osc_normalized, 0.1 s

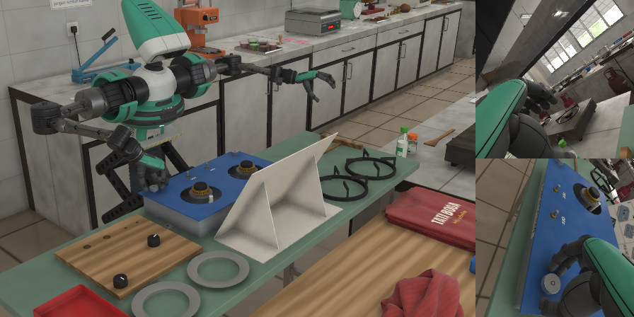R 455 -365 92, 0 0 -100, 30 95 0, 38, tips 15 20 124, 24 73 125, 6 73 125, -10 40 66, -22 39 59. L 545 514 226, 63 31 -71, -63 -33 -71, 73, tips 15 -3 125, 21 -91 126, 4 -91 125, -12 -91 122, -27 -91 108. Base. Camera 1688 -1382 872, -60 70 -40, 76 65 0

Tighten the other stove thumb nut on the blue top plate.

[-0.001, 0.005, -0.004, 0.003, -0.003, 0.315, 0.21, 0.000, 0.000, 0.000, 0.000, 0.000, 0.000, 0.000, 0.000, 0.000, 0.000, 0.000, 0.000, 0.000, 0.000, 0.000, 0.000, 0.000, 0.000, 0.000, 0.000, 0.000, -0.53, 0.000, 0.000, 0.000, 0.000, 0.000, 0.000, 0.000, 0.000, 0.000, 0.000, 0.000, 0.000, 0.000, 0.000, 0.000, 0.000, 0.000, 0.000]
